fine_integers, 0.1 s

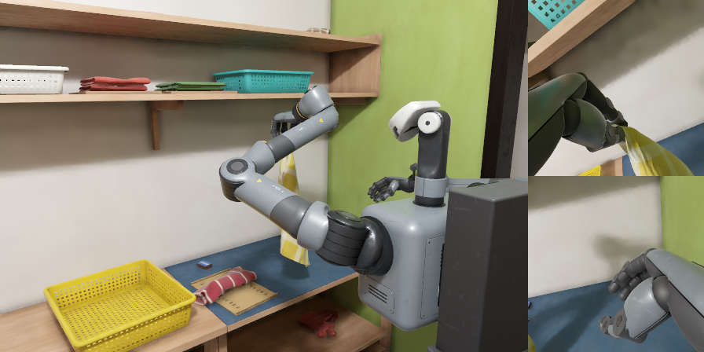R 537 -290 292, 29 73 -62, 96 -24 17, 34, tips 17 21 123, 26 72 124, 6 72 124, -15 72 121. L 586 79 520, 40 1 -92, -88 -29 -38, 0, tips 16 -38 124, 24 -51 125, 6 -50 125, -13 -47 121. Base. Camera -531 694 663, 88 -43 -20, -44 -90 -2
53658,-28958,29161,-19172,-16284,-10773,3416,1699,2141,12349,2582,7204,12426,560,7209,12432,-1483,7213,12105,58584,7913,51983,-22876,17015,-4628,0,1602,-3834,12443,2382,-5113,12514,560,-4970,12550,-1257,-4718,12118,0,0,0

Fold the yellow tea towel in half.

53643,-28963,29198,-19184,-16264,-10786,3415,1681,2095,12349,2619,7303,12409,560,7216,12428,-1509,7209,12056,58161,7946,51974,-23551,16737,-3090,0,1873,-5934,11667,2288,-3882,12031,560,-4275,12185,-1310,-4707,12119,1,0,-4
